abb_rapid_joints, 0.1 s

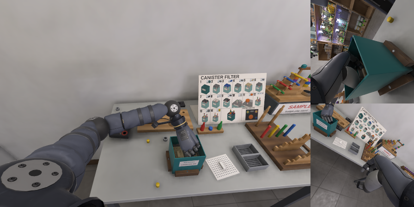R joints 59 105 -48 126 109 -59 -8, 385 -370 291, 0 0 -100, 85 53 0, 17, tips 15 24 124, 15 69 125, 6 43 74, -10 40 66, -21 39 60. L joints 49 38 -56 90 102 -78 -114, 495 94 76, 30 -39 -87, 79 61 0, 16, tips 14 -24 124, 15 -66 125, 6 -45 63, -10 -43 56, -22 -42 51. Torso joints 765. Base. Head 33 39. Camera 122 47 628, 66 43 -62, 54 -84 0
T_ROB_R: MoveAbsJ [59.2,105.1,-47.9,126.1,108.5,-58.5,-8.4], vmax, fine, tool0;
T_ROB_R: g_MoveTo 16.6;
T_ROB_R: Set_thumb [14.9,24.4,124.1];
T_ROB_R: Set_index [15.1,68.8,125.5];
T_ROB_R: Set_middle [6.4,43.2,73.7];
T_ROB_R: Set_ring [-9.8,40.2,65.6];
T_ROB_R: Set_little [-21.0,38.7,59.5];
T_ROB_L: MoveAbsJ [49.2,38.1,-56.4,89.9,102.1,-77.6,-114.5], vmax, fine, tool0;
T_ROB_L: g_MoveTo 16.4;
T_ROB_L: Set_thumb [14.4,-24.2,124.1];
T_ROB_L: Set_index [14.9,-66.1,125.2];
T_ROB_L: Set_middle [6.4,-45.0,63.1];
T_ROB_L: Set_ring [-9.8,-42.8,55.8];
T_ROB_L: Set_little [-21.8,-42.0,50.9];
Set_torso [765.0];
Set_base [0.0,0.0,0.0];
Set_head [33.0,38.6];

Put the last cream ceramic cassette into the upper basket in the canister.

T_ROB_R: MoveAbsJ [58.2,102.9,-47.2,126.1,106.1,-58.5,-6.2], vmax, fine, tool0;
T_ROB_R: g_MoveTo 12.0;
T_ROB_R: Set_thumb [14.9,27.1,124.1];
T_ROB_R: Set_index [15.0,65.2,125.5];
T_ROB_R: Set_middle [6.3,43.4,73.7];
T_ROB_R: Set_ring [-9.9,40.3,65.5];
T_ROB_R: Set_little [-20.6,38.7,59.5];
T_ROB_L: MoveAbsJ [50.1,38.3,-56.0,90.8,102.5,-78.4,-113.1], vmax, fine, tool0;
T_ROB_L: g_MoveTo 19.8;
T_ROB_L: Set_thumb [14.4,-21.2,124.1];
T_ROB_L: Set_index [14.9,-69.1,125.2];
T_ROB_L: Set_middle [6.4,-45.0,63.0];
T_ROB_L: Set_ring [-9.9,-43.0,55.4];
T_ROB_L: Set_little [-21.4,-42.0,51.0];
